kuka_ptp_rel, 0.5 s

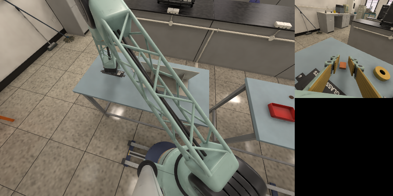R joints -53 64 97 -148 40 -12, 763 771 875, 74 40 -55, 48 -88 0, 39. Torso joints 219. Base. Camera 42 228 1629, 46 13 -88, 27 -96 0

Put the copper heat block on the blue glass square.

PTP_REL {A1 0.19, A2 1.39, A3 -0.56, A4 -1.25, A5 0.63, A6 0.85}
